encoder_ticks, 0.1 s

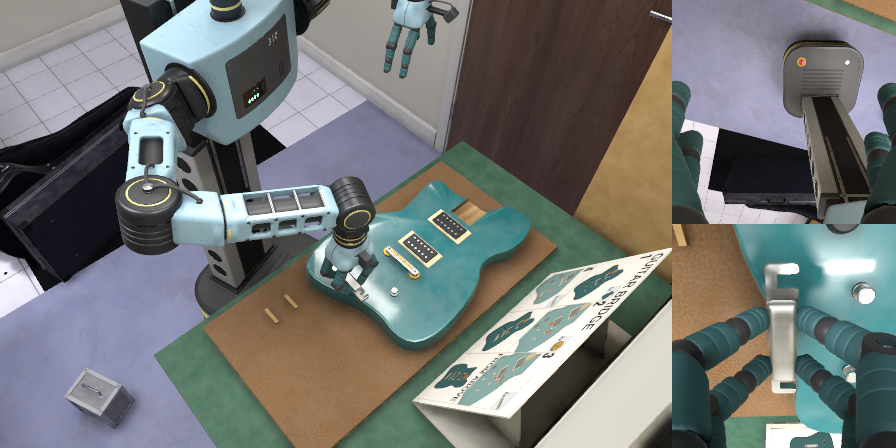R joints 106 53 -112 104 -83 80 160, 469 -234 112, -2 -1 -100, 35 94 -2, 13, tips 19 -15 130, 19 14 131, -19 14 131, -19 -15 131. L joints 140 61 -110 123 -57 98 -30, 350 216 300, 0 0 -100, 0 -100 0, 112, tips 19 66 131, 19 -66 131, -19 -66 131, -19 66 131. Torso joints 699. Base. Camera 765 -709 1016, -34 50 -80, 85 53 -3
3258,2647,770,3237,1108,2956,3865,13,19,-15,130,19,14,131,-19,14,131,-19,-15,131,3645,2742,796,3445,1398,3167,1707,112,19,66,131,19,-66,131,-19,-66,131,-19,66,131,699,0,0,2048

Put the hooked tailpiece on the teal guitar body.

3215,2547,783,3139,1111,2925,3841,0,19,0,124,19,-10,118,-19,-10,118,-19,9,118,3645,2743,797,3446,1399,3167,1708,112,19,66,131,19,-66,131,-19,-66,131,-19,66,131,699,0,0,2048
